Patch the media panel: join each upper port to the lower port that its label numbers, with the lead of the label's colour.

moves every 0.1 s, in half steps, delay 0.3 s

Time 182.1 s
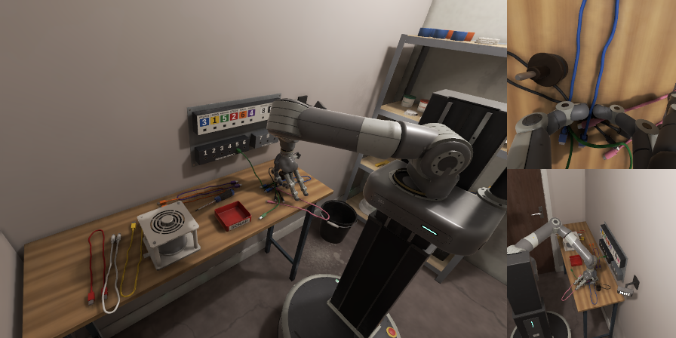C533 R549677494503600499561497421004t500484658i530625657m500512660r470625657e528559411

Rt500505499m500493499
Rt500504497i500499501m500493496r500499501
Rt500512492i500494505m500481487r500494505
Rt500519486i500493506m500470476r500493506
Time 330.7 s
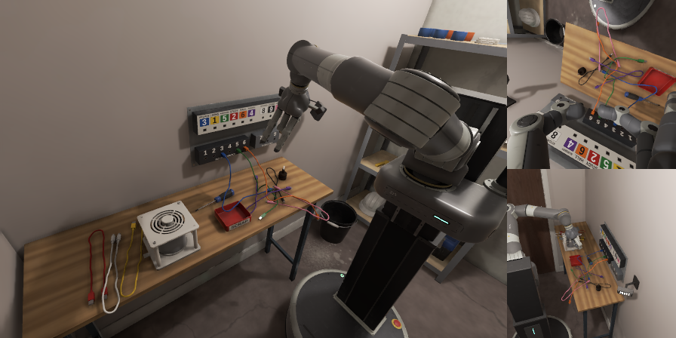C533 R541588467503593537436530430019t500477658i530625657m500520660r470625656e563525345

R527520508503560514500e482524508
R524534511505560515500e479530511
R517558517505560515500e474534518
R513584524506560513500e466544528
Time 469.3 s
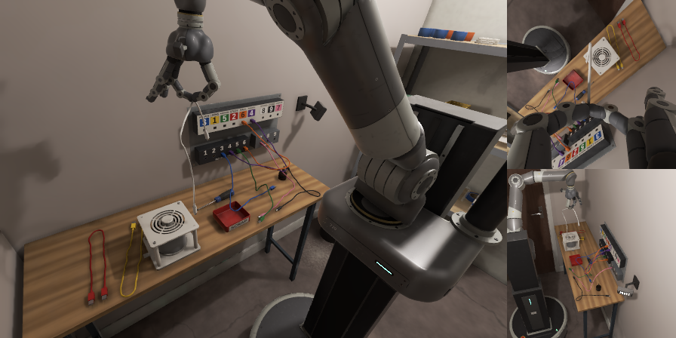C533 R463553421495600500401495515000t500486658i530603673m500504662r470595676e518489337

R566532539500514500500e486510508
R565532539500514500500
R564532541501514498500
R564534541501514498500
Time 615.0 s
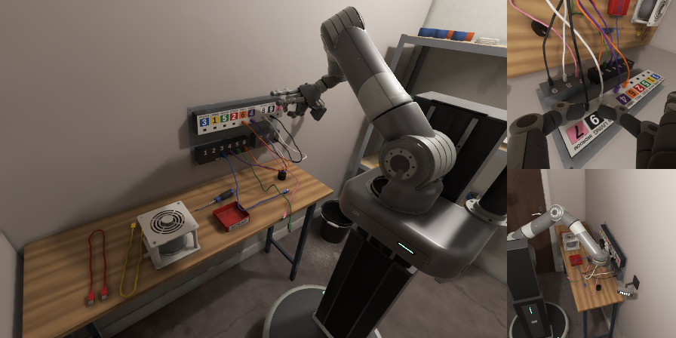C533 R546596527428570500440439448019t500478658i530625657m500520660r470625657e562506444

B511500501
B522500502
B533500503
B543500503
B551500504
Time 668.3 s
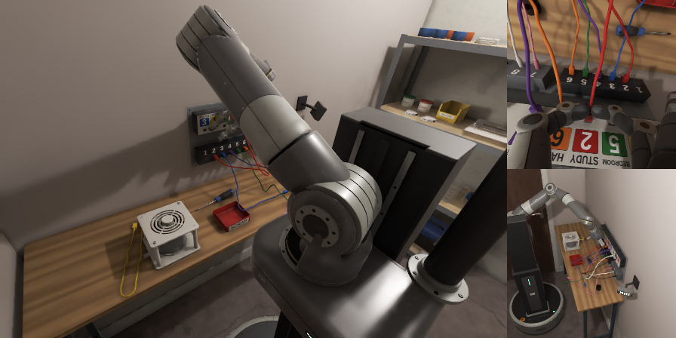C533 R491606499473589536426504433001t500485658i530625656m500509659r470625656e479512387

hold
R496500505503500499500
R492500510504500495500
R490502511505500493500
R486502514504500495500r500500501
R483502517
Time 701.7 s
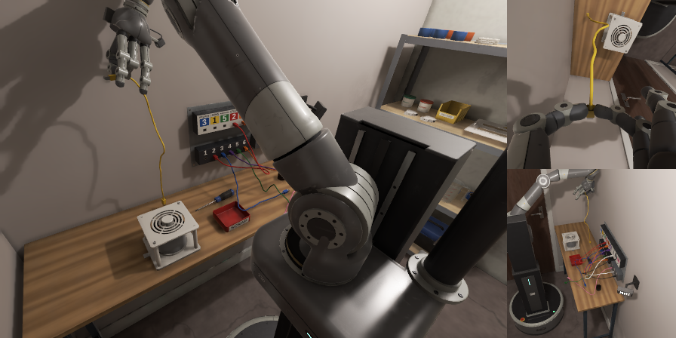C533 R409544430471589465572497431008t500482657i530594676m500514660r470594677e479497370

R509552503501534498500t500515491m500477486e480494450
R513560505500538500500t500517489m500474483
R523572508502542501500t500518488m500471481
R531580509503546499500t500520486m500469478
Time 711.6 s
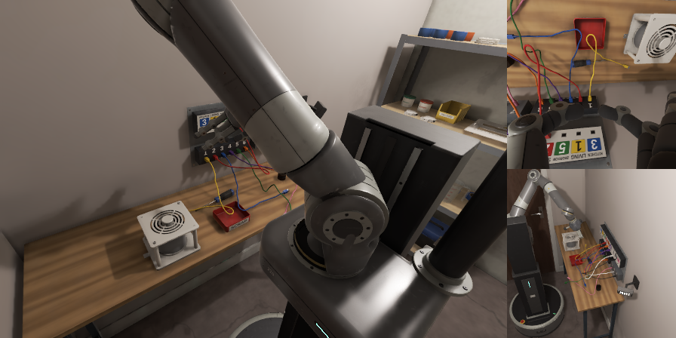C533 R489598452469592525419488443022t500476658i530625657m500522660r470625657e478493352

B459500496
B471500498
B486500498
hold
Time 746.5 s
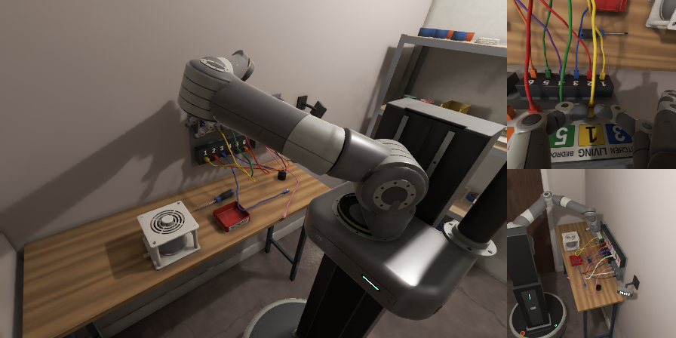C533 R471603487472594520423490437007t500484657i530620662m500514662r470626655e480532375

R492502510
R491504514500496500500
R491504514500496500500
Ri500507494
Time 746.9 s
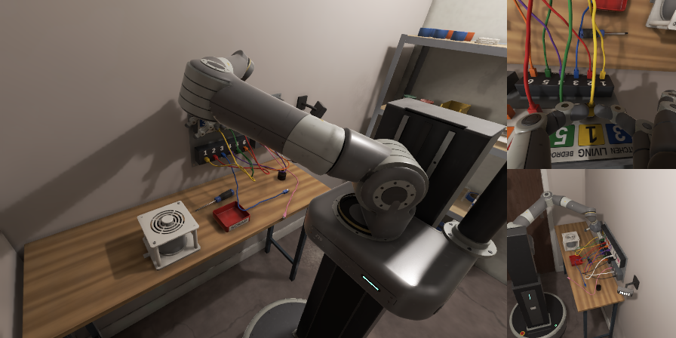C533 R471604487472594520423490437007t500484657i530620662m500514662r470626655e480532375

R496504505
hold
hold
Rt500505497i500501499m500491495
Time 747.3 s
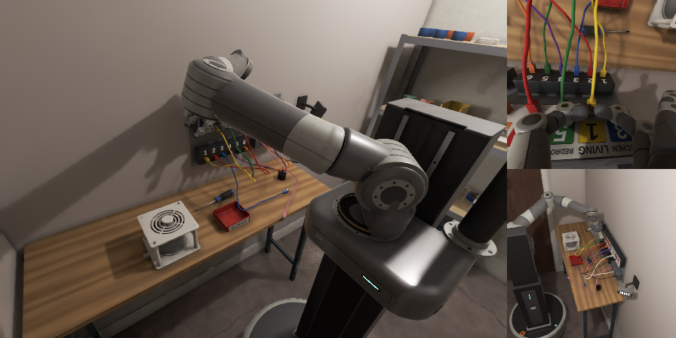C533 R470603489472594520424491436007t500484657i530622660m500514662r470626655e480533377

R499504502t500499500i500499501m500499500
Rt500498500m500501500
R500504500500498500500t500497500i500499501m500503500
R502504494504498501500t500495500m500505500
R506502489508498501500t500493501m500507500
R507502486509498499500t500493501i500501499m500504499r500499501
R506502485511498500500
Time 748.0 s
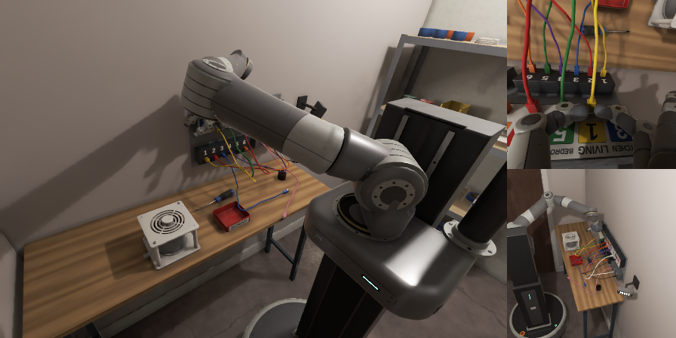C533 R470604489472594520425491435008t500483656i530624658m500515662r470626655e480533377

R505502487511498500500t500499501m500500499
R506502489511498500500t500501501r500499501
R505506493509498499500i500502498
R503508497507500498500
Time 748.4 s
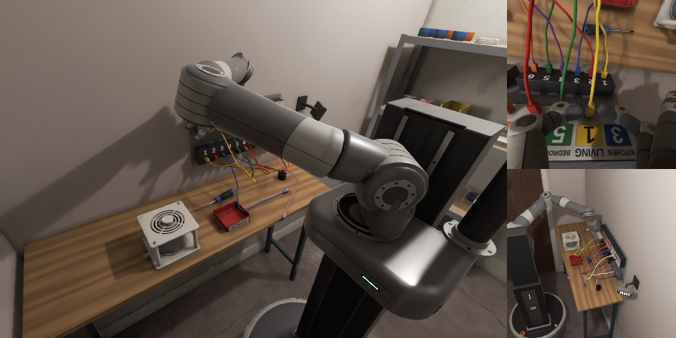C533 R471604487471592526426496433021t500477657i530623658m500521661r470626656e478534371

R503510499507500498500
R501508498509498499500i500503497
R501504498
hold
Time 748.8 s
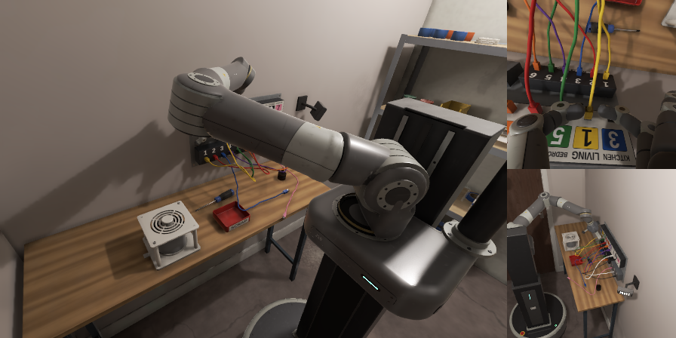C533 R472605485472590532426501432020t500477658i530623659m500520661r470625657e476537365

hold
Rt500505500i500502498m500494500
Rm500494499
hold
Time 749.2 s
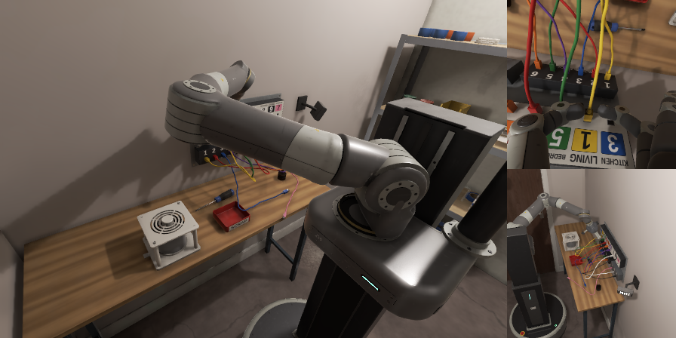C533 R472606485472589535427504432019t500478658i530622659m500520661r470625657e476539363

Rt500504500i500503497m500496500
Rt500503500m500497500
Rt500501498i500503497m500496498r500499501
Rt500506496i500500499m500488494r500494505
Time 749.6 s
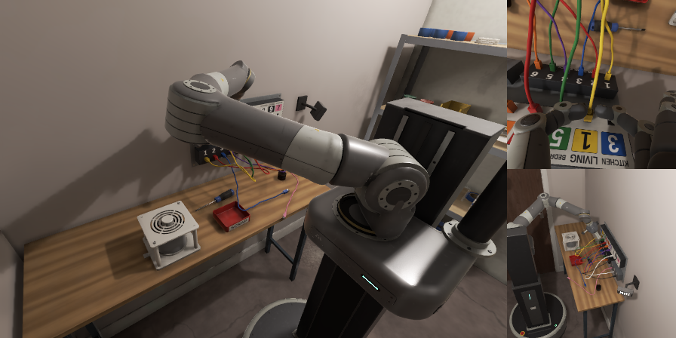C533 R472606485472589535427504432010t500482658i530621660m500515660r470625657e476539363

Rt500501499i500503497m500497499r500499501
Rt500505498i500501499m500493497r500495504
Rt500501501i500505496m500504502r500503497
hold
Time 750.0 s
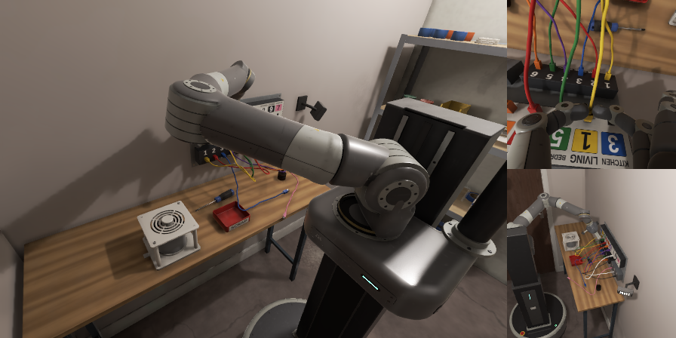C533 R472606485472589535427504432002t500484657i530620661m500510658r470624658e476539363

Rt500501501m500505502r500504497
Ri500504496m500502501
hold
Rt500501500i500504496m500499500r500501499
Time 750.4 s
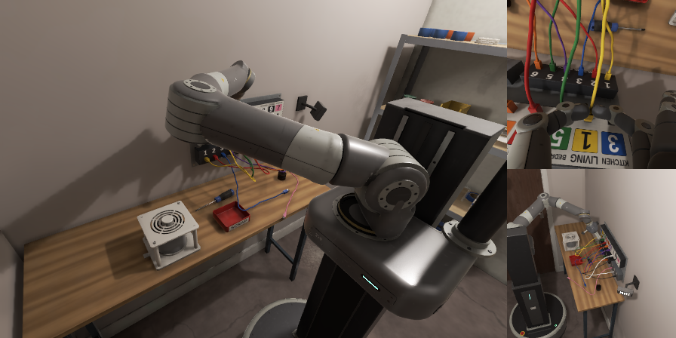C533 R472606485472589535427504432004t500485658i530621660m500512660r470624658e476539363

Ri500506495
hold
Ri500504497
hold
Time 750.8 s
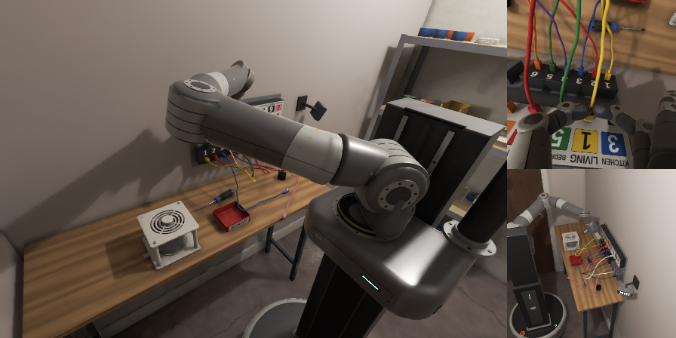C533 R472606485472589535427504432005t500485659i530622660m500513660r470625656e476539363

hold
hold
hold
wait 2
R496502505501500498500
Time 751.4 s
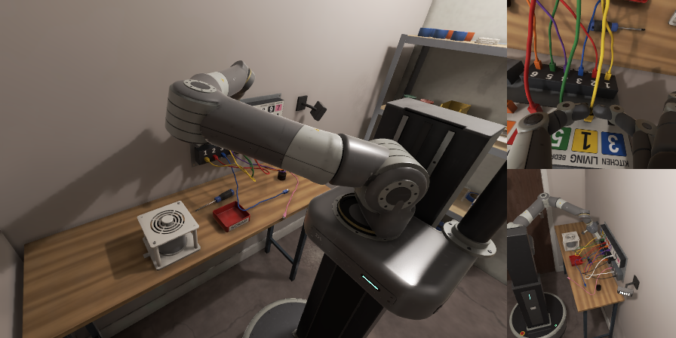C533 R472606485472589535427504432004t500485659i530625656m500513660r470625657e476539363

R492502510503500497500e497518503
R490502511503500497500
R484502513503500497500
R481502516
R478502520
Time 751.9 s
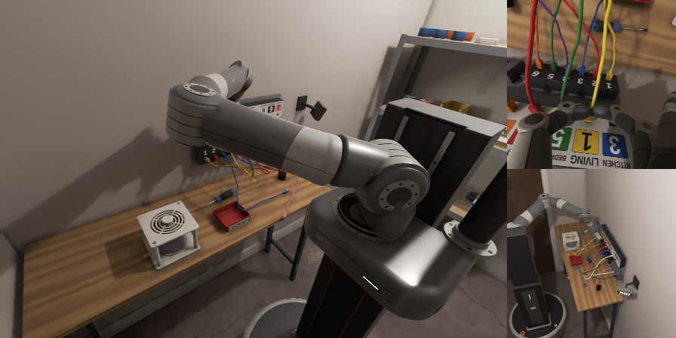C533 R472607486473589536427506432003t500486658i530625656m500513660r470625657e475541363

R478504520503498499500
R477506521503498499500
R475506523
R477504521
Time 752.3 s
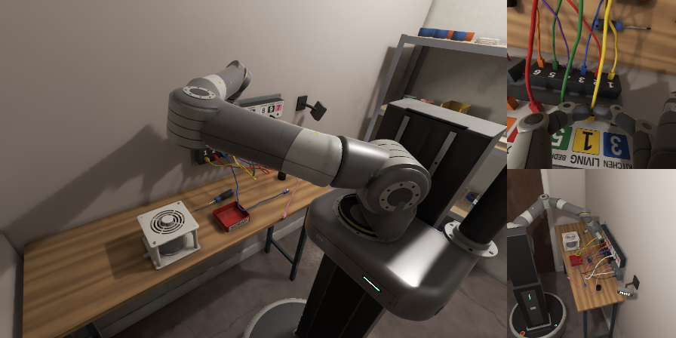C533 R472607487475589537426508433003t500487657i530625656m500513660r470625657e475543364

R483500513
R487498506
R490498505
hold
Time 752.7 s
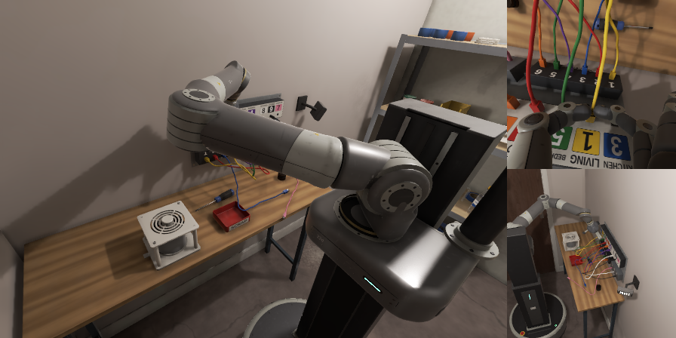C533 R471607487476589538426509433003t500487656i530625656m500513660r470625657e475544363

hold
R493498502t500494501i500499500m500504500r500500499
R496496499t500489501m500509500
Rt500488501i500501499m500508500r500501499
R500496500t500489501i500505496m500504500r500505496
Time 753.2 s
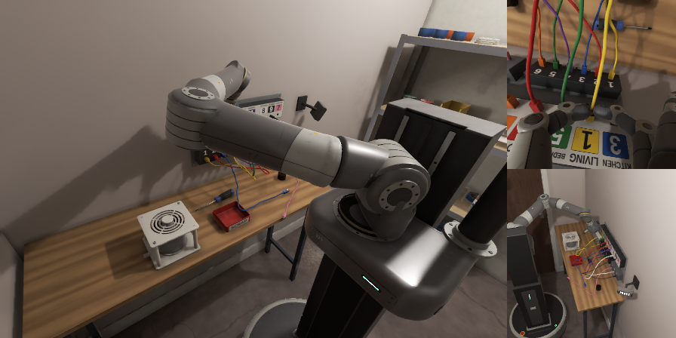C533 R471606487476589538427509433003t500486657i530625656m500513660r470625657e475543363

R503486499i500505496r500505496
R505476491t500500501i500502498r500502498e501490492
R513466481t500503500e501488485
R521464472t500504500i500500499r500500499
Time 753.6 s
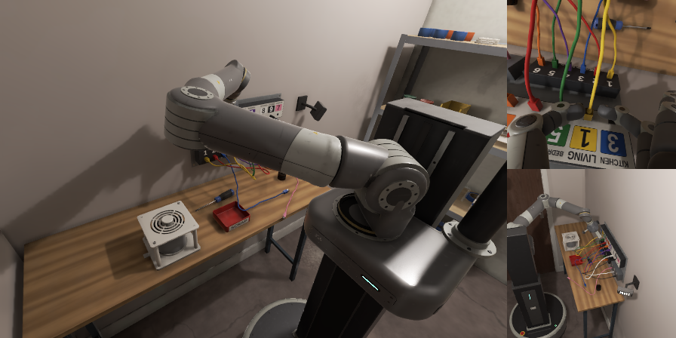C533 R471606486475589538427509432021t500476658i530622659m500521660r470622659e475542362

R526462463i500503498
R530464458i500504496r500504496
R527470461i500503497
R522476470r500505496
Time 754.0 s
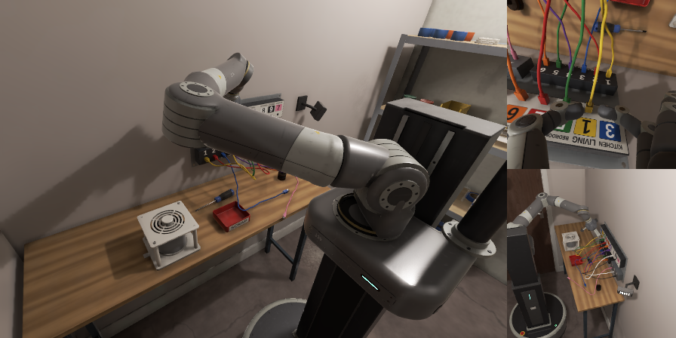C533 R474599483475589538427509432021t500476658i530622659m500520660r470622659e475539359

R512486485r500505496
hold
R500500500r500501499
hold
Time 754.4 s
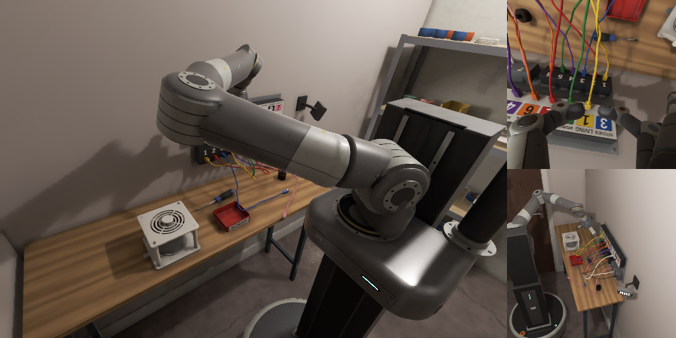C533 R479592474475589538427509432020t500477658i530625657m500520660r470622659e476533351

R504500495500498500500t500496500m500504500e498506499
R517498477501486498500t500494500m500506500e499502487
R534496455503472497500
R548494434506460496500
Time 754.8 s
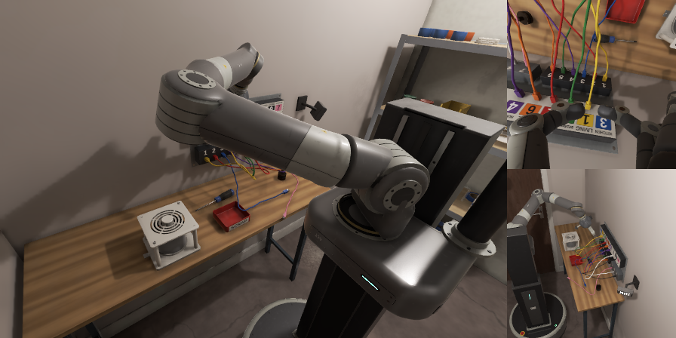C533 R480592474475589538427509432020t500477658i530625657m500520660r470624658e477533351

R556494425506454496500e509480471
R548496433506460496500
R537498452503470497500
R520498473501482498500
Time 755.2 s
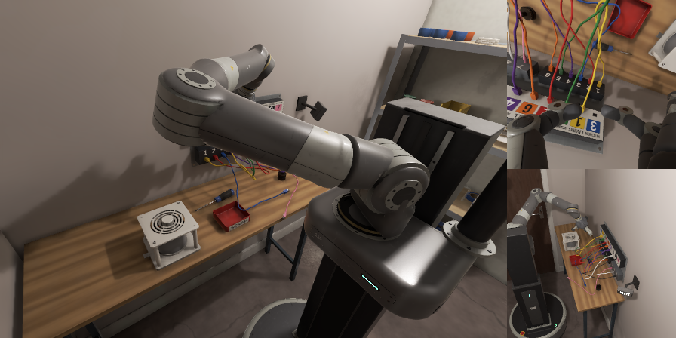C533 R487591464470589535442512420030t500472658i530625657m500526660r470624658e477531346

hold
hold
hold
R500500500 B499500500
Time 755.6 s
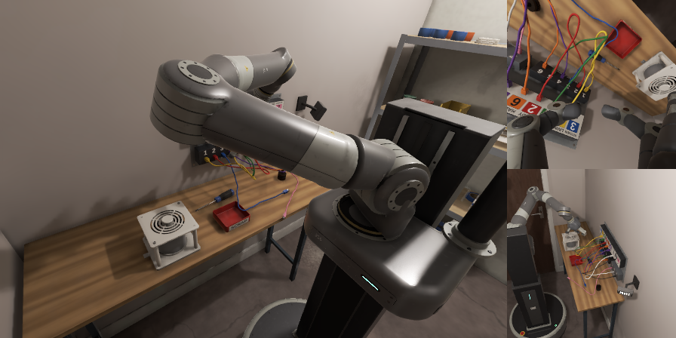C533 R495590453464588531463516409031t500472658i530625657m500526660r470624658e479528342

B491500501
B477500503
B462500505
B452500507
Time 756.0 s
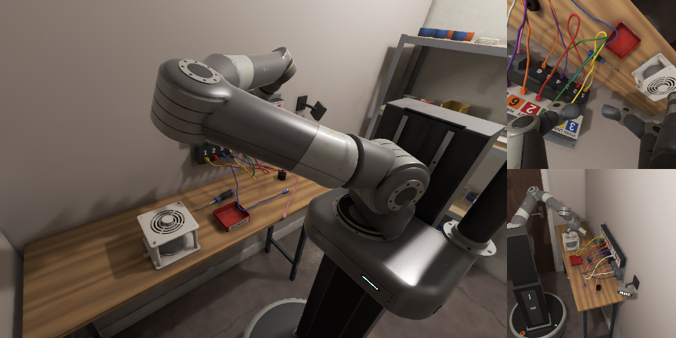C533 R495590453464588530463516409031t500472658i530625657m500526660r470624658e479527342

B448500507
B449500507
B457500507
B469500505
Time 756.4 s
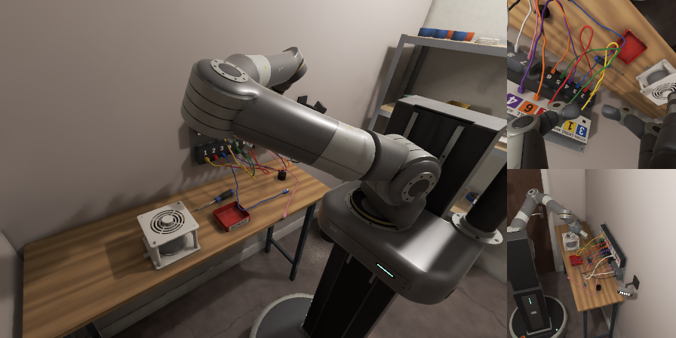C533 R506590461464588530464516408031t500472658i530625657m500526660r470624658e491528350

B484500503
hold
hold
hold
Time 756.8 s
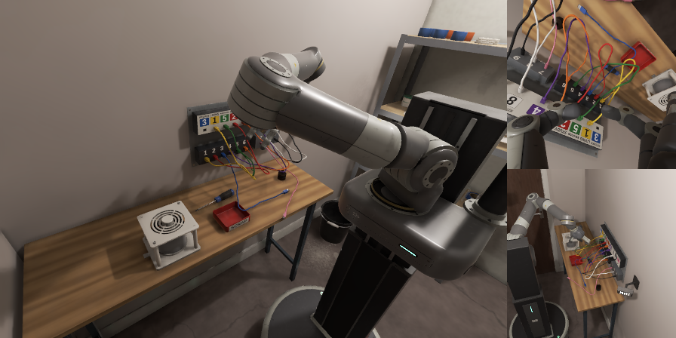C533 R520590471463588529466516407031t500472658i530625657m500526660r470624658e507527360

hold
R502500501
hold
hold
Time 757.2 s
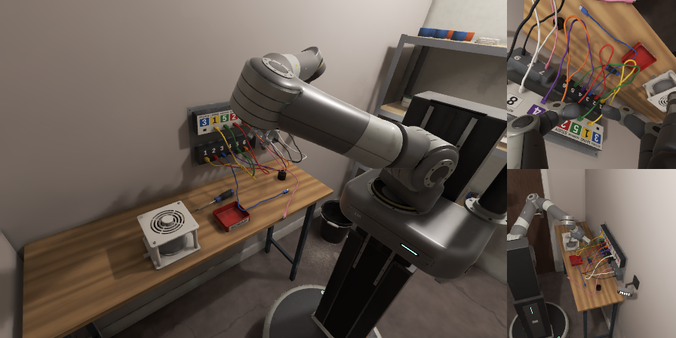C533 R519590471463588529466516407031t500472658i530625657m500526660r470624658e507527360

hold
R500500489497486497500
R498500478496470494500
R497500469495456492500
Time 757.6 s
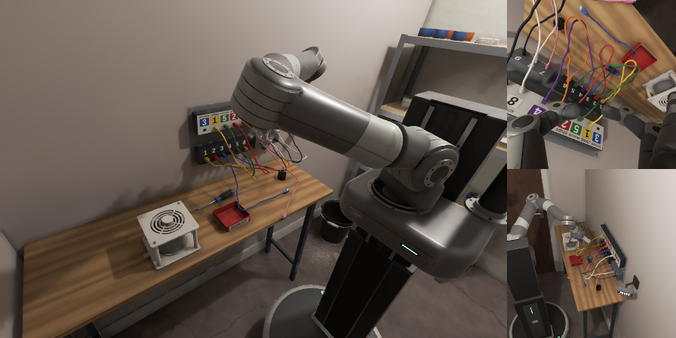C533 R519590471463588529466516407031t500472658i530625657m500526660r470624658e508527360

R497502463492446488500e504482523
R498506459492442488500e502490522
R504514461495440490500e501496520
R528538465497442497500e495506532
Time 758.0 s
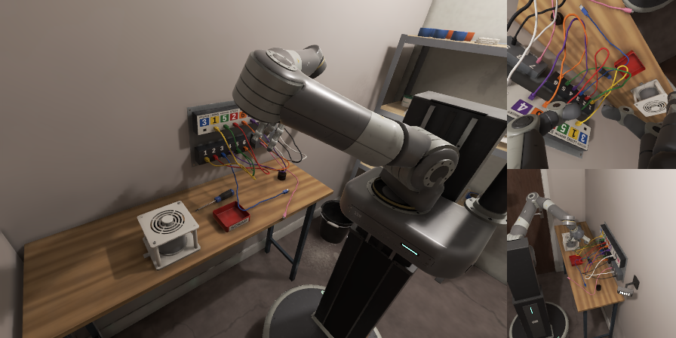C533 R519590466462591519486515402031t500472658i530625657m500526660r470624658e509524362

R550566469498446506500e491516554
R563582479498454512500e490524573
R569586485497460514500e494530592
R571588486497462514500e500538604
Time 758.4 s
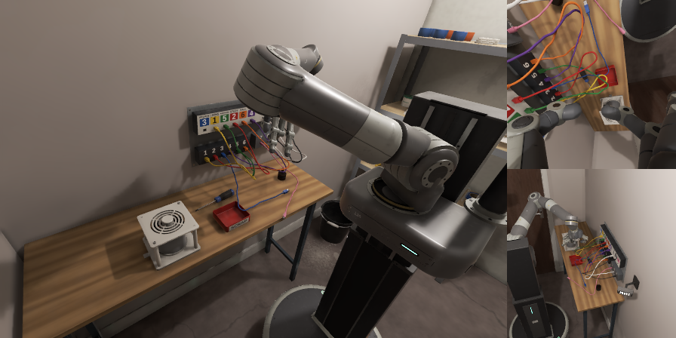C533 R521595457465594498532511406031t500472658i530625657m500526660r470624658e508524367

R571590486494464515500e504544610
R569590485494464515500e509558610
R569588487495464513500e516570606
R564590489498464512500e520580595
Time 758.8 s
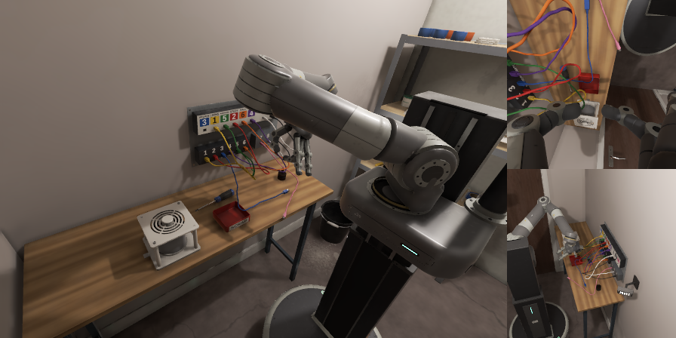C533 R536614453458589484560514421031t500472658i530625657m500526660r470624658e507531387

R556590493500464513500e518588577
R539588497508462514500
R525586503516464514500
R511582506520466516500
